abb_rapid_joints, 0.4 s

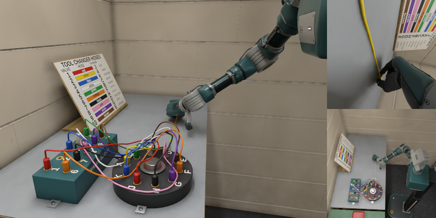R joints 22 53 -61 87 -15 -67 42, 494 -435 12, 2 -82 -58, 100 6 -6, 1, tips 14 36 123, 15 60 126, 7 44 71, -10 40 63, -21 39 57. Torso joints 869. Base. Camera 223 578 404, 31 -90 -32, -95 -32 1
MoveAbsJ [22.4,53.4,-61.2,87.4,-15.2,-67.2,41.8], vmax, fine, tool0;
g_MoveTo 0.9;
Set_thumb [14.3,36.3,123.3];
Set_index [15.5,60.5,125.7];
Set_middle [6.6,44.0,70.7];
Set_ring [-9.7,40.1,62.6];
Set_little [-20.8,39.3,56.6];
Set_torso [868.8];
Set_base [0.0,0.0,0.0];

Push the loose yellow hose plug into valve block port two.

MoveAbsJ [22.7,55.3,-60.4,91.4,-12.9,-69.3,39.7], vmax, fine, tool0;
g_MoveTo 0.0;
Set_thumb [19.1,61.2,112.4];
Set_index [21.1,31.4,112.5];
Set_middle [6.7,44.1,65.7];
Set_ring [-9.7,40.1,58.6];
Set_little [-20.7,39.3,53.8];
